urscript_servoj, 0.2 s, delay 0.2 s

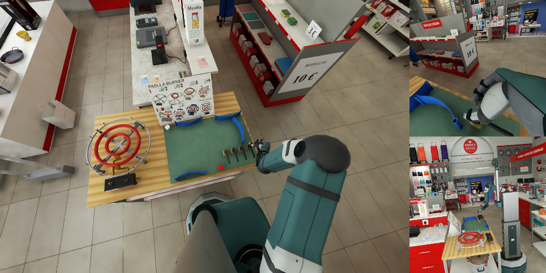R joints -56 61 116 -48 67, 335 480 109, -20 70 -69, 98 15 -13, 16, tips 15 11 124, 20 41 116, 5 43 114. Torso joints 843. Base. Head 77 66. Camera -47 232 921, 9 40 -91, 98 -22 0
servoj([-0.9847, 1.0599, 2.0293, -0.8377, 1.1657])
rq_move(213)
set_thumb([0.015, 0.011, 0.124])
set_index([0.020, 0.041, 0.116])
set_middle([0.005, 0.043, 0.114])
set_torso([0.843])
set_base([0.000, 0.000, 0.0000])
set_head([1.3492, 1.1491])

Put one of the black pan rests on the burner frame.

servoj([-0.9879, 1.1796, 1.9543, -0.8857, 1.1681])
set_middle([0.005, 0.044, 0.115])
set_base([0.000, 0.000, 0.0002])
